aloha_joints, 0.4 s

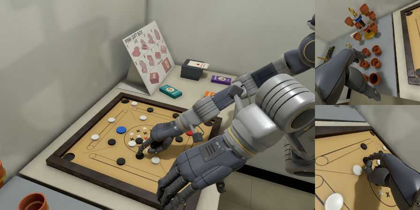R joints 58 43 -92 94 6 -61 55, 554 -216 17, 16 -2 -99, 97 -17 16, 0, tips 33 78 95, 29 111 121, 5 41 64, -10 37 59, -22 37 54. L joints -46 55 42 99 -38 -98 -15, 540 100 227, 0 0 -100, -100 0 0, 96, tips 15 12 123, 21 -106 124, 4 -106 125, -13 -107 122, -28 -104 102. Torso joints 561. Base. Camera 670 379 614, -15 -83 -54, -99 15 5
[-0.810, 0.965, 0.742, 1.729, -0.658, -1.712, -0.260, 1.00, 0.015, 0.012, 0.123, 0.021, -0.106, 0.124, 0.004, -0.106, 0.125, -0.013, -0.107, 0.122, -0.028, -0.104, 0.102, 1.012, 0.744, -1.603, 1.635, 0.112, -1.057, 0.963, 0.00, 0.033, 0.078, 0.095, 0.029, 0.111, 0.121, 0.005, 0.041, 0.064, -0.010, 0.037, 0.059, -0.022, 0.037, 0.054, 0.561, 0.000, 0.000, 0.000]

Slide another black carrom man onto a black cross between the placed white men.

[-0.809, 0.964, 0.742, 1.728, -0.658, -1.710, -0.259, 1.00, 0.015, 0.012, 0.123, 0.021, -0.106, 0.124, 0.004, -0.106, 0.125, -0.013, -0.107, 0.122, -0.028, -0.104, 0.102, 1.142, 0.775, -1.639, 1.640, 0.189, -0.987, 0.879, 0.00, 0.033, 0.079, 0.094, 0.029, 0.107, 0.122, 0.005, 0.040, 0.065, -0.010, 0.037, 0.059, -0.022, 0.038, 0.055, 0.562, 0.000, 0.000, 0.000]
